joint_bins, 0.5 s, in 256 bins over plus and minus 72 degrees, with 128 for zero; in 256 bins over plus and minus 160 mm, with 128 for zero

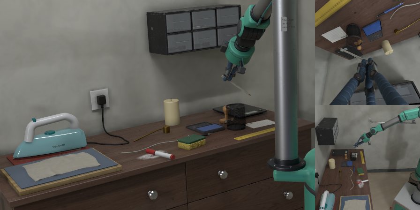R joints -30 -2 75 50 14 13 -44, 828 476 233, 59 40 -71, -77 56 -32, 8. Torso joints 165. Camera -1256 156 631, 93 28 -23, 27 -96 -7

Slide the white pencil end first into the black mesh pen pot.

140 133 141 96 187 154 98 0 128
